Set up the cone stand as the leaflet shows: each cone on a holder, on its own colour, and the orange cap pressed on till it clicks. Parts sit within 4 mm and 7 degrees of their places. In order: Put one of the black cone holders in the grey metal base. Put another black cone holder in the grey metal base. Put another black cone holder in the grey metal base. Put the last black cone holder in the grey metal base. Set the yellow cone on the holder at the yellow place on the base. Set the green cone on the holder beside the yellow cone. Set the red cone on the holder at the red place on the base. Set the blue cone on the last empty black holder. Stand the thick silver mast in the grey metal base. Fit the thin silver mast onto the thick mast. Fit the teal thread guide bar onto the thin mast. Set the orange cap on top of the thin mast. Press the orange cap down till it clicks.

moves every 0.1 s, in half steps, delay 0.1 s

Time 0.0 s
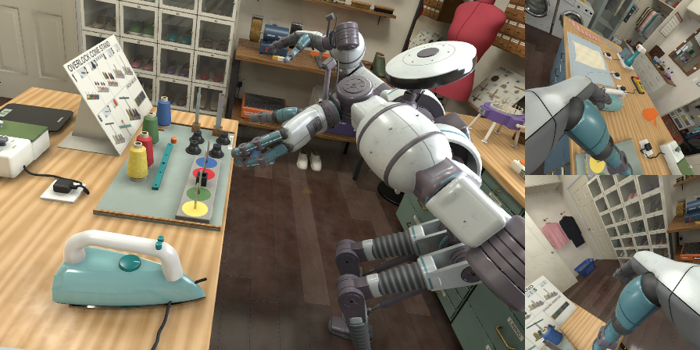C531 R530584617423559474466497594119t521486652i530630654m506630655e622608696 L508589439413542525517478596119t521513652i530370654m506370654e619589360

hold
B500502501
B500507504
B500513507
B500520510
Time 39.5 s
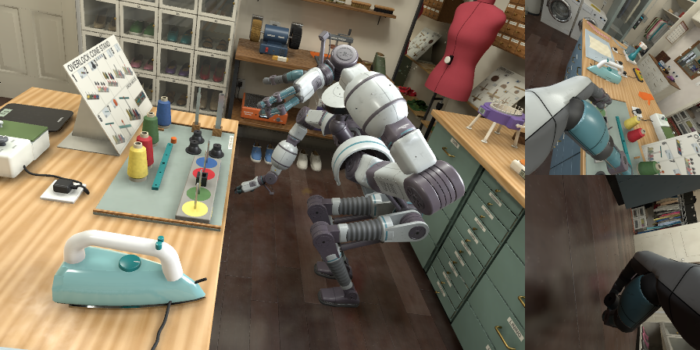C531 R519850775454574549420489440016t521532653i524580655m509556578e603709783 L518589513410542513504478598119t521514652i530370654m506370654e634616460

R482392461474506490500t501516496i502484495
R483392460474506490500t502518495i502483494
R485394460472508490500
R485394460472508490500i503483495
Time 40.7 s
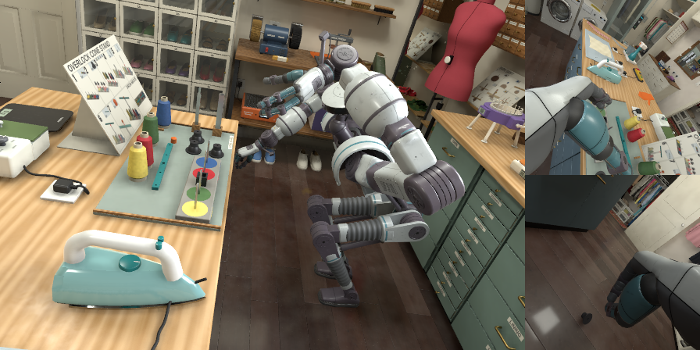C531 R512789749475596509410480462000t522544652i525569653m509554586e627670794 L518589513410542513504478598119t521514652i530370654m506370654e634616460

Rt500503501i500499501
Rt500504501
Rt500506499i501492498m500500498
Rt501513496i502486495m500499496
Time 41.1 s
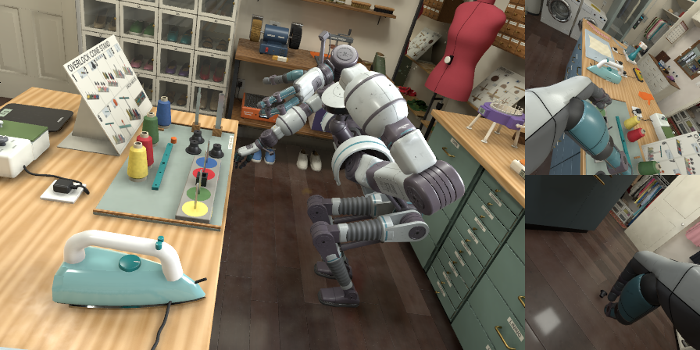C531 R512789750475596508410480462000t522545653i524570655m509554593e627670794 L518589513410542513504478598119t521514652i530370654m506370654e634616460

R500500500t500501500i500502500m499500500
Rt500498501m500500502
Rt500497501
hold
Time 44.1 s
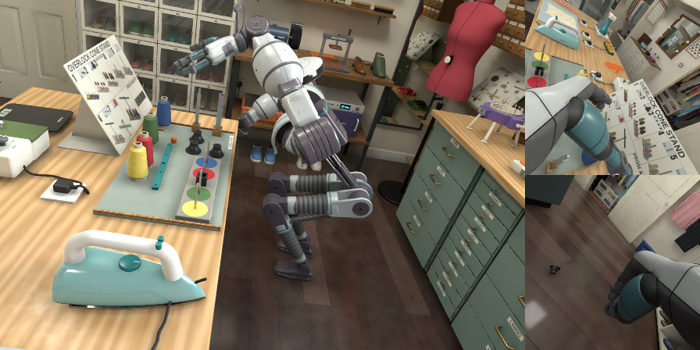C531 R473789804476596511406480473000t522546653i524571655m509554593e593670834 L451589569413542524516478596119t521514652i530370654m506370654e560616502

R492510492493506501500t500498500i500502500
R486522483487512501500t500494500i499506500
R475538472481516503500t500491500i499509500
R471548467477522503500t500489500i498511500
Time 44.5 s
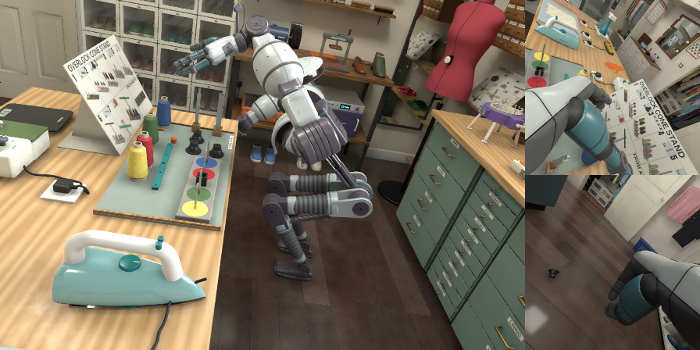C531 R471792802476597506405478480002t521542653i524574655m509554593e591671834 L451589569413542524516478596119t521514652i530370654m506370654e560616502

R466552463472524503500t500489500i498511500
R467552461470526504500t500489500i498511500
R466552459470526504500t500489500i499510500
R467554461472526505500
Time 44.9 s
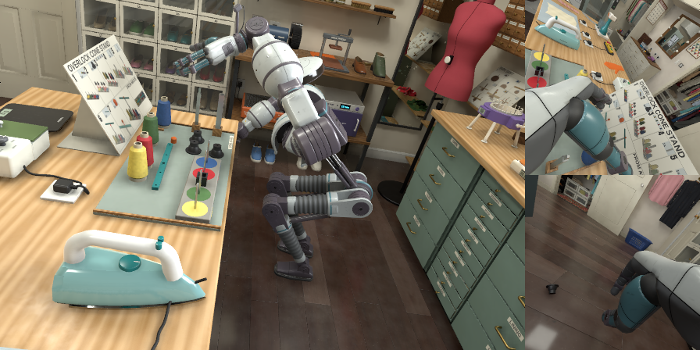C531 R463803793474596491404474502022t521529653i522588655m509554593e582682834 L450589569413542524516478596119t521514652i530370654m506370654e560616502

R467552461472526505500
R470554460472526505500e461562485
R468554459472526505500e460562482
R468554459470526504500
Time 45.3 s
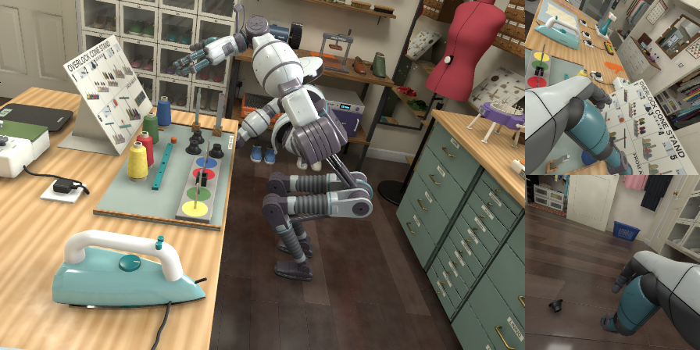C531 R456814784467591476407474525030t521523653i522593655m509554593e574694832 L450589569413542524516478596119t521514652i530370654m506370654e560616502

R467554461471526502500
R470556460472526503500
R468556459472528503500
R468556459472528505500
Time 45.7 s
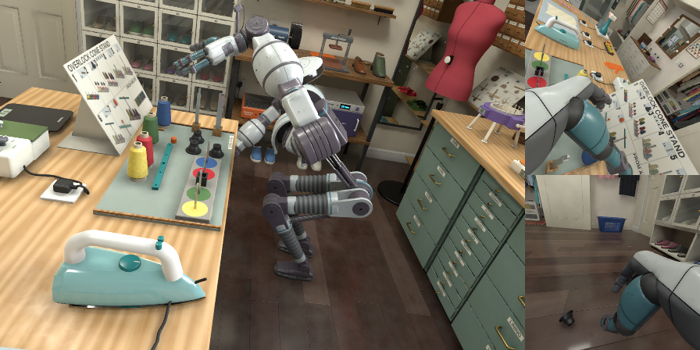C531 R449826775460584463414480547030t521523653i522593655m509554593e567709827 L450589569413542524516478596119t521514652i530370654m506370654e560616502

R469554458472526505500e493588457
R469554458472526503500e509598449
R470556458472526503500e517604442
R470556460472526505500e521604433
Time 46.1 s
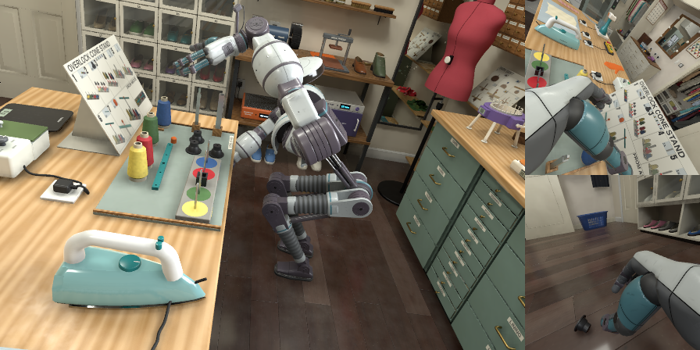C531 R441837766450574455426490566030t521523653i522593655m509554593e565727818 L450589569413542524516478596119t521514652i530370654m506370654e560616502

R474556464474524504500e526600428
R476554470479520504500e528596423
R478556475488512501500e526588422
R479560479497506501500e519582419
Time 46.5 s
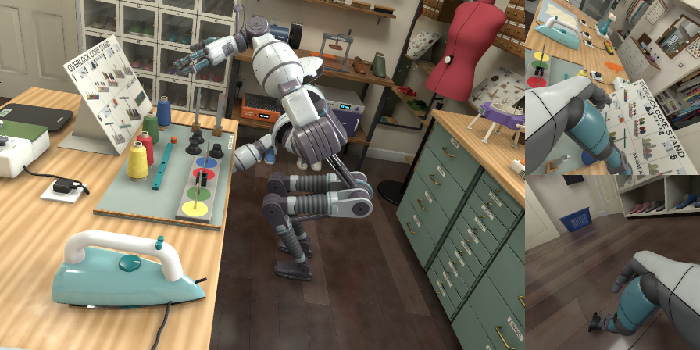C531 R435848759441564451437501577030t521523653i522593655m509554593e569748803 L450589569413542524516478596119t521514652i530370654m506370654e560616502

R481562483e516576415
R485560485e514570414
R489546491e510554428
R492532494e506536448
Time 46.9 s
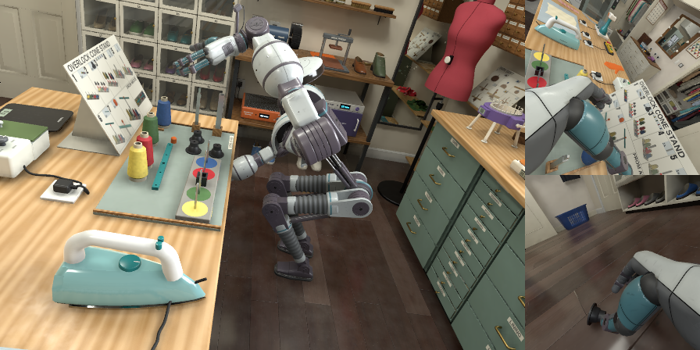C531 R431861756441564451438502578030t521523653i522593655m509554593e572764786 L450589569413542524516478596119t521514652i530370654m506370654e560616502

R496516498
R499506497
hold
hold
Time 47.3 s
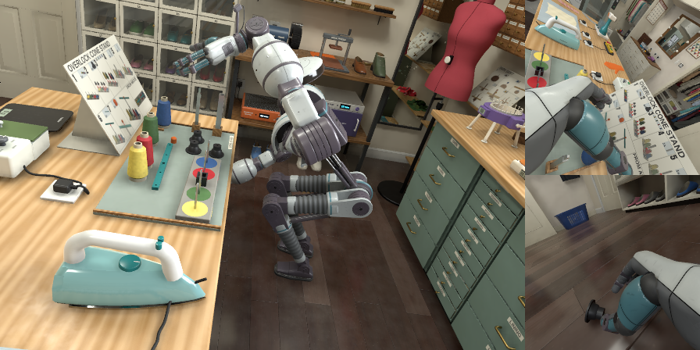C531 R431864755440564452438501578030t521523653i522593655m509554593e573769779 L450589569413542524516478596119t521514652i530370654m506370654e560616502

hold
hold
R499500497
hold
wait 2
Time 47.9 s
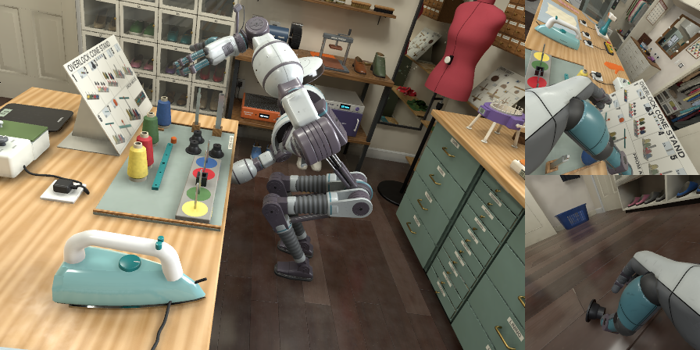C531 R431864755440564452438501578030t521523653i522593655m509554593e573769779 L450589569413542524516478596119t521514652i530370654m506370654e560616502

R491514491500502500500t500502500e496518470
R480530482t500506499i500495499m500500499e491536437
R474540475500504500500t500502500i500499500m500501500e487544416
R475540478500506500500t500503500i500497500e485542410
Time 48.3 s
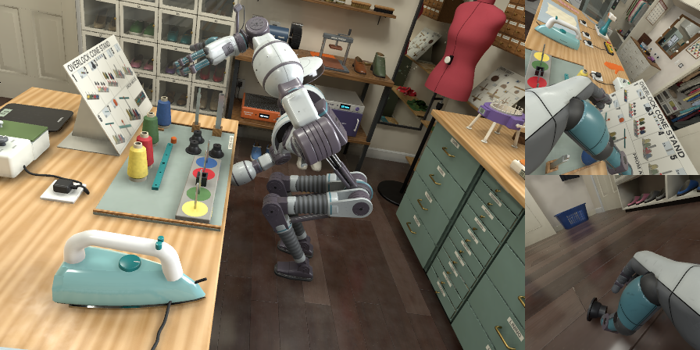C531 R428867753440564452438501579028t521525653i522592654m509554593e572772773 L451589569413542524516478596119t521514652i530370654m506370654e560616502

R479534479t501508499i501492499m500500497e486536415
R483528484t500499500i500499500m499500500e487528426
R485520489m500500501e488520440
R487516490m500500502e487516450
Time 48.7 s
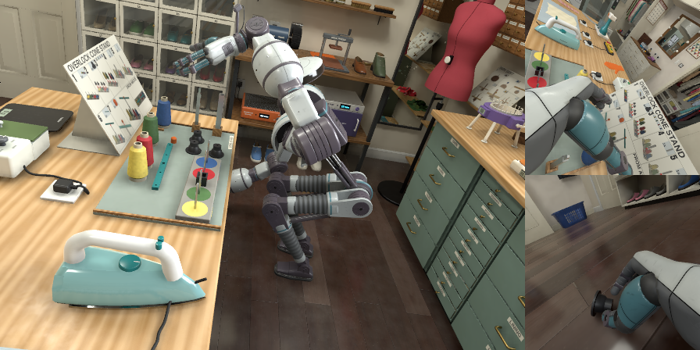C531 R423874749439564453440501580019t522530652i523586654m509554591e569780756 L450589569413542524516478596119t521514652i530370654m506370654e560616502

R492510494e492508470
Re499504488
R502502501
hold
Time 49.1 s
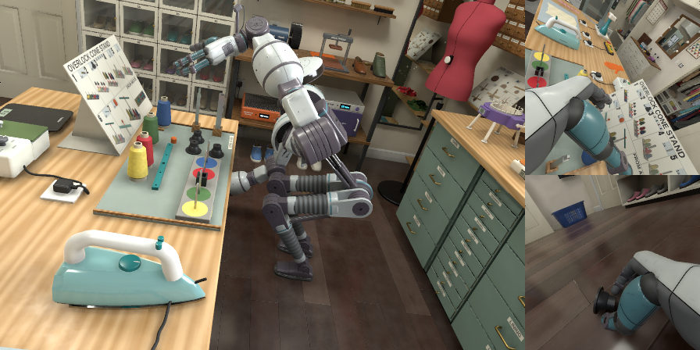C531 R422876748439564453440501580026t521526653i522590654m509554593e567782749 L450589569413542524516478596119t521514652i530370654m506370654e560616502

hold
R503498499
R504496500t500501500i500499500e506498505
Rt500505500i500496500e505498502
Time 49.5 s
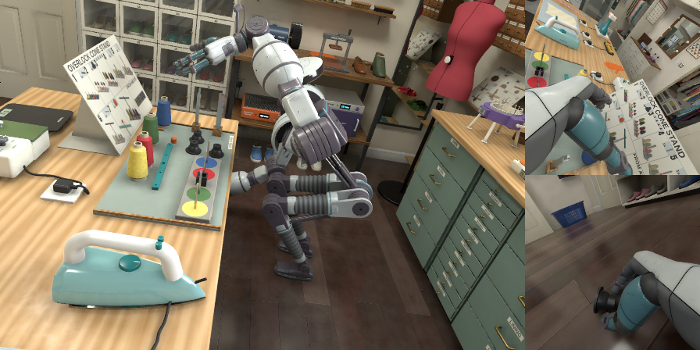C531 R422876748439564454440501580026t522526653i522590654m509554593e567782749 L450589569413542524516478596119t521514652i530370654m506370654e560616502

Rt500508500i501492500
Rt500511500i501490500
Rt499510500i501489500
Rt500503500i500499500
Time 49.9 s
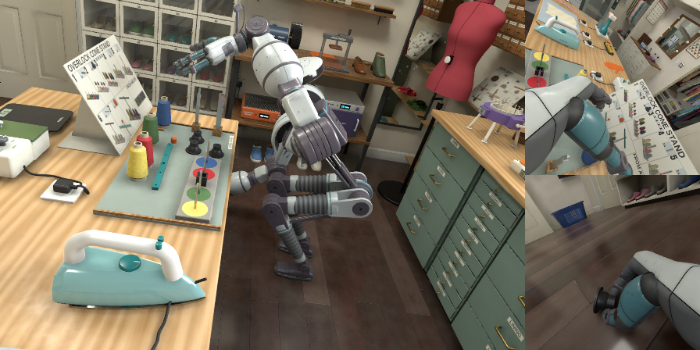C531 R422876748439564454440501580012t522535653i523581655m509554593e568782750 L450589569413542524516478596119t521514652i530370654m506370654e560616502

Rt500501499i500497499m500500499
Rt501506498i501493498m500499496
Rt501509497i502490497
Rm500500496
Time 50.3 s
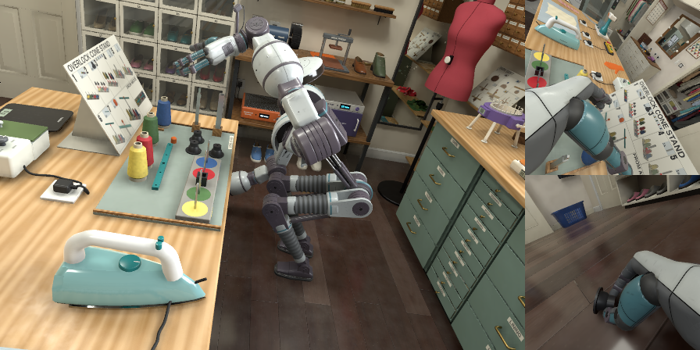C531 R422876748439564453440501580009t521536653i523579654m509554591e568782750 L450589569413542524516478596119t521514652i530370654m506370654e560616502

Rt501509498i501490498m500500496
Rm500500496
Rm500500496
R500496500t501510498m500500496
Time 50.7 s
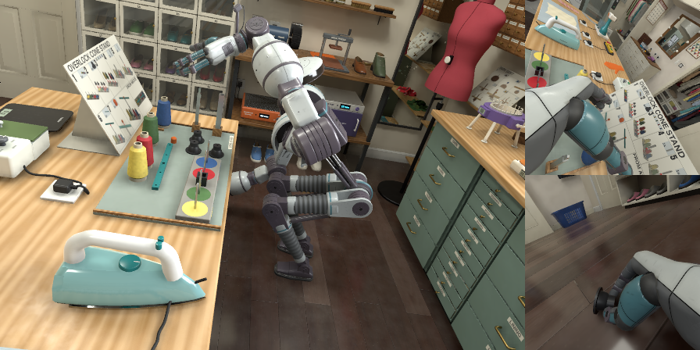C531 R422876748439564454440501580009t521537652i523578655m509554586e568782750 L450589569413542524516478596119t521514652i530370654m506370654e560616502

R499478502
R501462503m500500496
R503458508503498499500
R505462513508496497500
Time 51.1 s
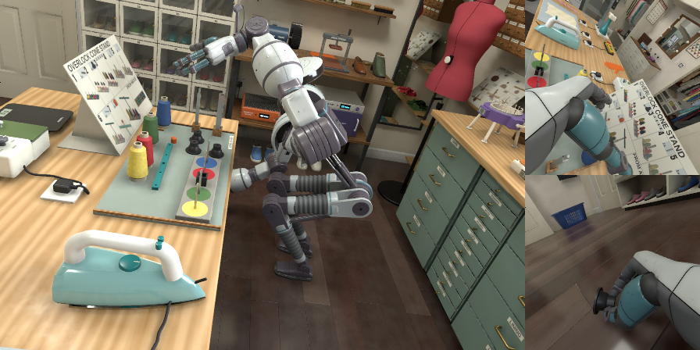C531 R422870748439564454441501580009t521537653i523578655m509554581e569779756 L450589569413542524516478596119t521514652i530370654m506370654e560616502

R504472520518492493500m500502498
R506482520526490490500
R507490523532488488500e476460568
R509496524534486487500
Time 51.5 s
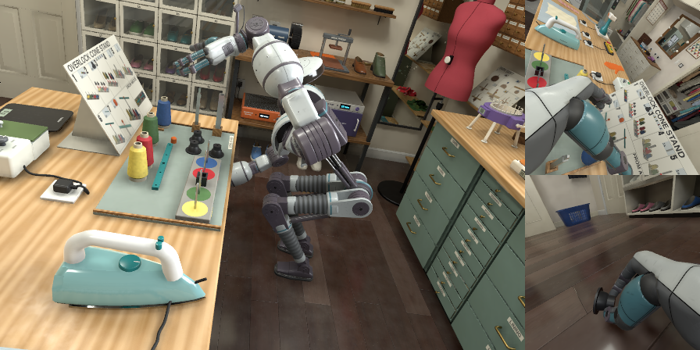C531 R424865752445574461436492577010t521537653i523578655m509556579e569773771 L450589569413542524516478596119t521514652i530370654m506370654e560616502

R506496527537486486500
R507496523535486485500
R506496525534486487500
R506498525534486487500e475472532
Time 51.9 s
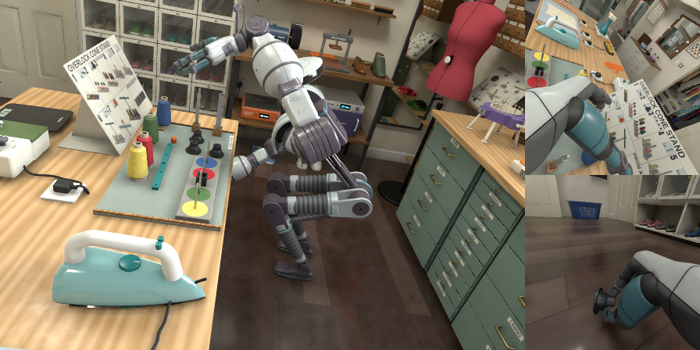C531 R426865758456587478428480567010t521537653i523578655m509556578e564766781 L450589569413542524516478596119t521514652i530370654m506370654e560616502

R507500523534486487500
R506498525534486487500
R509500524535486485500
R507498523537488486500
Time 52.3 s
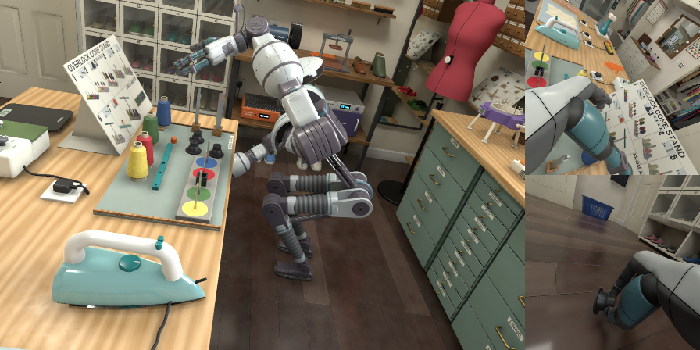C531 R428865764465594497420472553010t521537653i523578655m509556578e560761787 L450589569413542524516478596119t521514652i530370654m506370654e560616502

R507498523534488487500e479484513
R508500521534486487500e479486513
R508500526534486487500e481488509
R508502521534488487500e483492503
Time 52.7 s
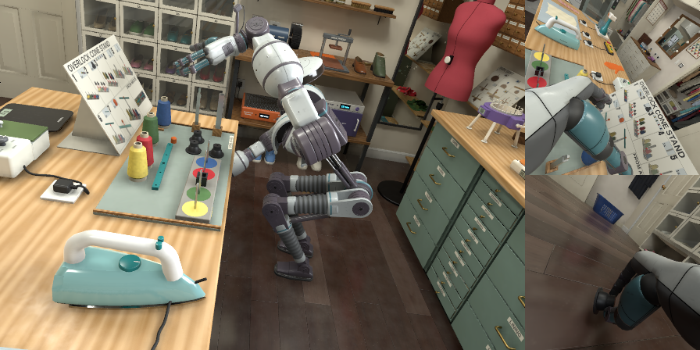C531 R431865770474595519412469537010t521537653i523578655m509556578e556758790 L450589569413542524516478596119t521514652i530370654m506370654e560616502

R507500523536488488500e482492501
R508502521536486488500
R509502524534486487500
R509504524534488487500
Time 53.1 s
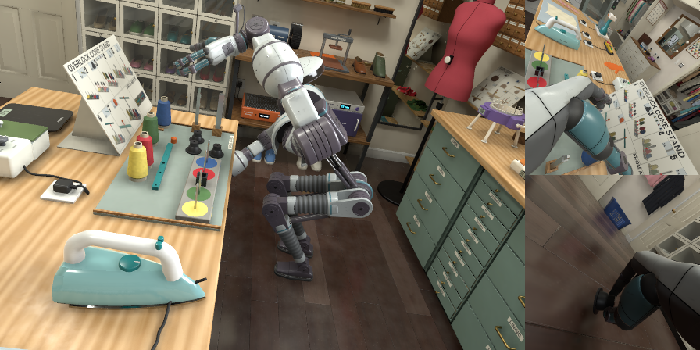C531 R433865776480589541407470520010t521537653i523578655m509556578e552756790 L450589569413542524516478596119t521514652i530370654m506370654e560616502

R509502524534488487500
R510504522534488487500
R509504524536488488500e484498497
R510504522536488488500
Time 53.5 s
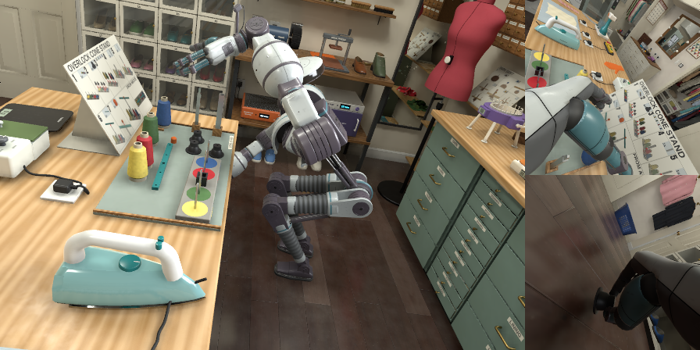C531 R435866782483578560403476505010t521537653i523578655m509556578e550756789 L450589569413542524516478596119t521514652i530370654m506370654e560616502

R509504524534488487500
R510504522534488487500
R511506520530490487500
R509508519526490490500
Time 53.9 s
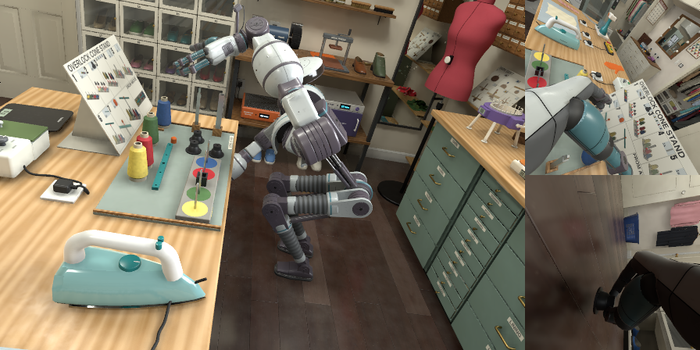C531 R437866787484562577401486491010t522537653i523578655m509556578e547757788 L450589569413542524516478596119t521514652i530370654m506370654e560616502

R506508516518494495500
R504510511511496496500
R502516505
R501522503
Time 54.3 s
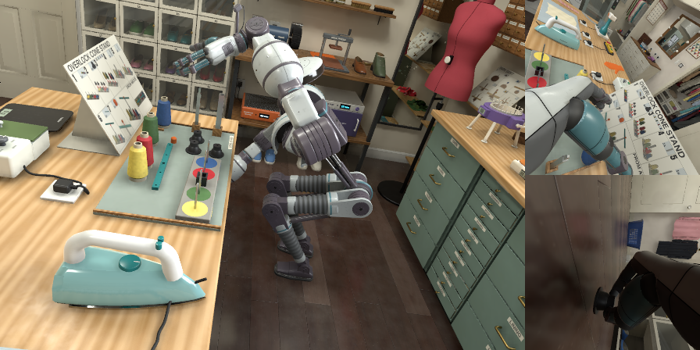C531 R438867791483553583401492485010t522537653i523578655m509556578e546757787 L450589569413542524516478596119t521514652i530370654m506370654e560616502

R500522500e489506484
R500518500e490504487
R500510500e494504493
hold
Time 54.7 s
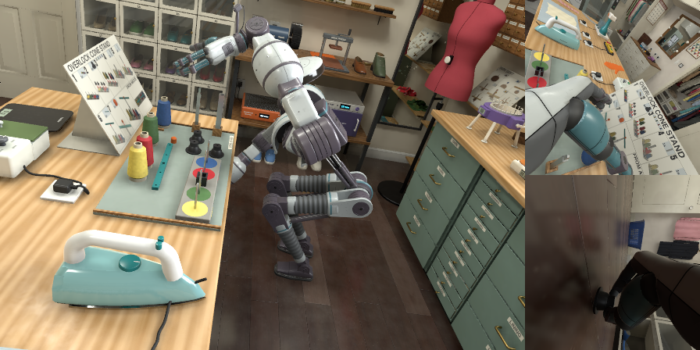C531 R438872791483553583401492485010t521537653i523578655m509556578e545759784 L450589569413542524516478596119t521514652i530370654m506370654e560616502

hold
Rt502509498
Rt502507499i501492498
Rt500502499i500497499
Rt499500500i500501500
Rt500499500
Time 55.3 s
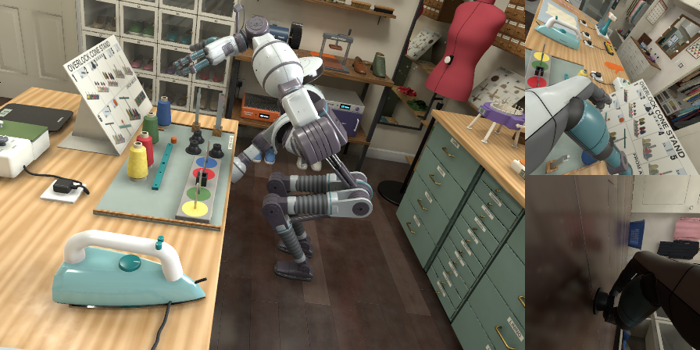C531 R438872791483554583401492485011t521536653i523579655m509556578e544759783 L450589569413542524516478596119t521514652i530370654m506370654e560616502

Ri500501500
Rt500499500i500501500
Rt500497500i499503500
Rt500493500i499507500m500499504
Rt500495500i499506500m500498508
Rm500498509
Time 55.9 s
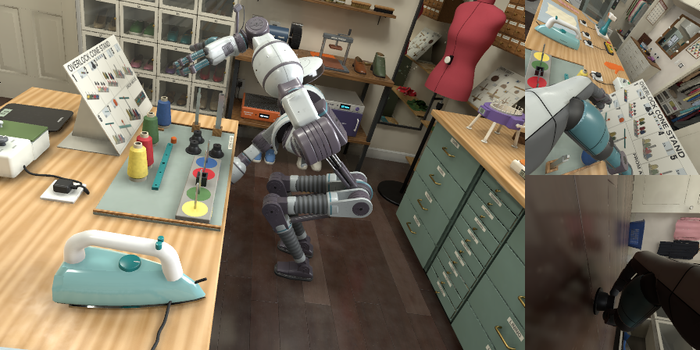C531 R438872791483554583401492485017t521532653i523583655m509556579e544759783 L450589569413542524516478596119t521514652i530370654m506370654e560616502

Rm500499509
Rm500500506
R500498500t501499501m500500503
R500480500t501495501i500504500m500501502
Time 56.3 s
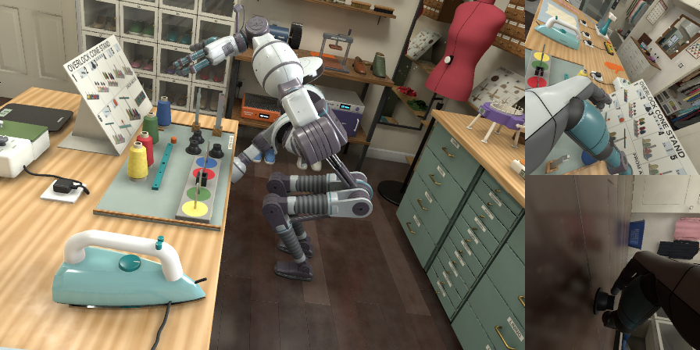C531 R438872791483554583401492485021t521529653i522587655m509554591e544759783 L450589569413542524516478596119t521514652i530370654m506370654e560616502

R500462500t500498500i500501499
R500460504490494498500t500496500i500504500
R502470505477488492500t500494500i499506500
R503478508472484490500t500492500i499509500
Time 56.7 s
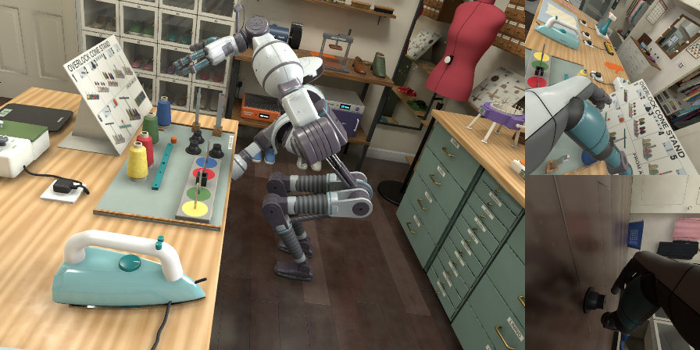C531 R438866790482556581402492484025t521526653i522590655m509554592e547756789 L450589569413542524516478596119t521514652i530370654m506370654e560616502

R501480507468484488500
R501482507468484488500t500496500i500503500e511444558
R500482509468482488500e507442553
R501484507466482487500e507446547
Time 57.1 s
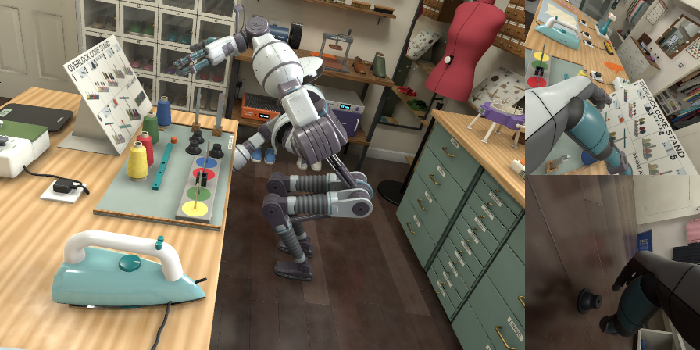C531 R439862791479573565403495474037t521519653i521598655m509555592e551745801 L450589569413542524516478596119t521514652i530370654m506370654e560616502

R501482507465484489500e503448543
R501484507465484489500
R499486508468484488500
R499486506472486490500
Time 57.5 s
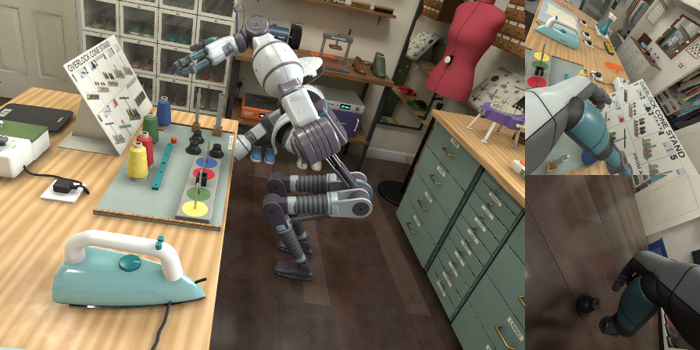C531 R439859791478587544407495463038t521518654i521598655m509555592e552734810 L450589569413542524516478596119t521514652i530370654m506370654e560616502

R500490504477488492500
R502494505483492494500
R498496504487494494500
R501498503
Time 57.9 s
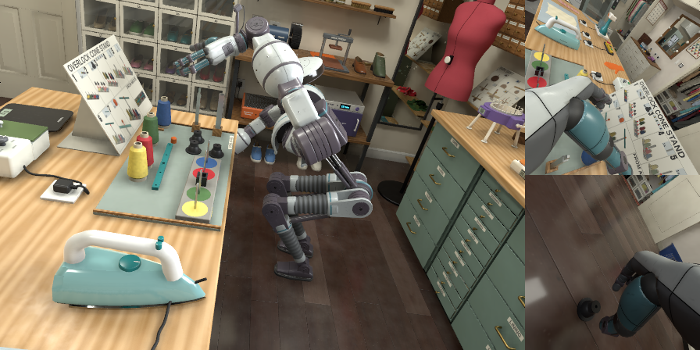C531 R439857792480594528410494456038t521518654i521598655m509555592e549728814 L450589569413542524516478596119t521514652i530370654m506370654e560616502

R498498504498500499500
hold
R500500500
hold
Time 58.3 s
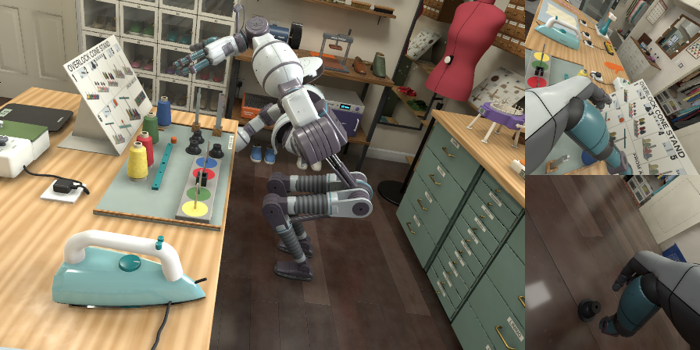C531 R439857792481595525411494456038t521518654i521598655m509555592e548726815 L450589569413542524516478596119t521514652i530370654m506370654e560616502

Rt500497501i501505501m499500506
Rt500487501i504514501m498502525
Rt500477500i508524500m498527550
Rt500475498i508521499m501566553
Rt500481497i508516498m502564533
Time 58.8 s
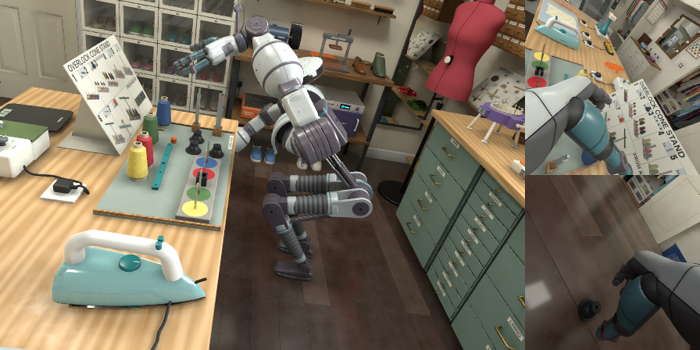C531 R439857792481595525411494456072t521500655i527618656m507567634e548726815 L450589569413542524516478596119t521514652i530370654m506370654e560616502

Ri505508498m502547510
Ri503504499m501521500
hold
hold
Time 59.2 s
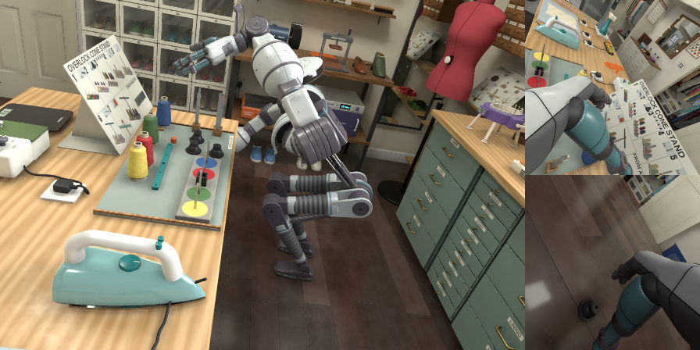C531 R439857792481595525411494456119t521487652i534627655m509629655e548726815 L450589569413542524516478596119t521514652i530370654m506370654e560616502

hold
R500504500t500507502i500497501m500497500
R500506500t500511502i500493501m500494500
R500508500t500513501i500490501m500491500
R500508500t500511500i500490500m500490500
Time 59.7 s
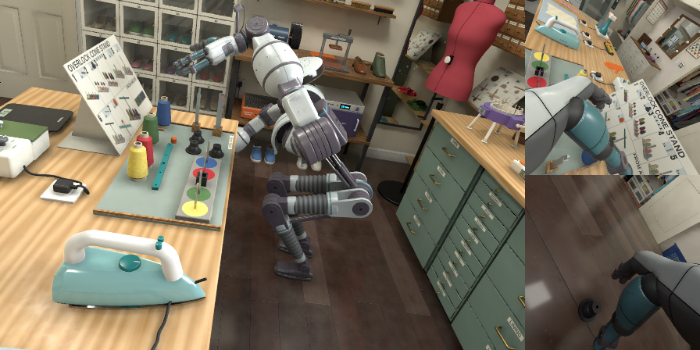C531 R439858792481595525411494456114t521492653i534626655m509627655e548726814 L450589569413542524516478596119t521514652i530370654m506370654e560616502

R500510500t500509499i500490499m500489500
R500510500t500509500i500490500m500489500
R500510500t500510500i500490500m500489500
R499508502t500511500i500490500m500489500
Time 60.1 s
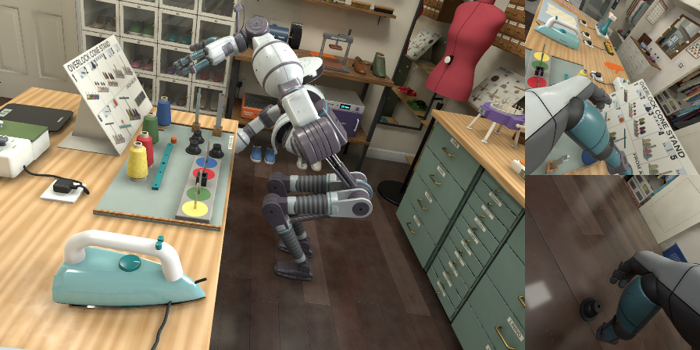C531 R439860792481595525411494456087t521506653i534612655m509614655e548728813 L450589569413542524516478596119t521514652i530370654m506370654e560616502

R499508502t500511500i500490500m500489500
R500508500t500509500i500489500m500489500
R500508500t500509500i500489500m500489500
R499508502t500508500i500490500m500489500
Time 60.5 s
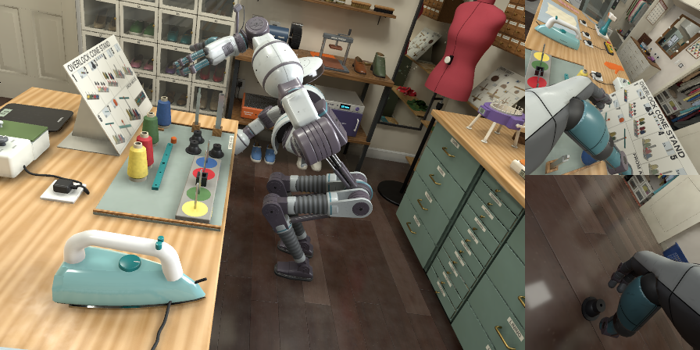C531 R439861792481595525411494456060t521519653i534599655m509600655e548730812 L450589569413542524516478596119t521514652i530370654m506370654e560616502

R500508500t500507500i500495500m500495500
R500510500t500502500i500497500m500496500
R500510500t500499500i500498500m500499500
R500508500t501503499i500496499m500496499
